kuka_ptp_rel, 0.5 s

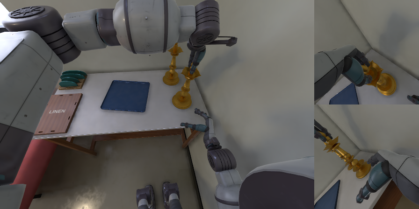R joints -22 8 8 140 4 -27 88, 438 -247 90, 75 57 -35, 58 -81 -8, 119, tips 21 -14 152, 30 130 154, 6 130 155. L joints 113 8 -89 104 57 -82 77, 624 -258 306, -1 0 -100, -93 35 1, 33, tips 22 -31 153, 34 -85 154, 9 -85 154. Torso joints 495. Camera 177 -9 651, 56 -8 -82, -13 -99 0

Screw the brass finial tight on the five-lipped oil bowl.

R: PTP_REL {A1 0.05, A2 -0.10, A3 -0.05, A4 0.23, A5 -0.12, A6 -0.12, A7 -0.05}
L: PTP_REL {A1 5.02, A2 -13.61, A3 -4.74, A4 -15.42, A5 14.20, A6 -26.24, A7 48.50}
L: GRIP(33.2)
L: SET_thumb({thumb_x -0.9, thumb_y -0.2, thumb_z 0.0})
SET_torso({t1 -0.9})
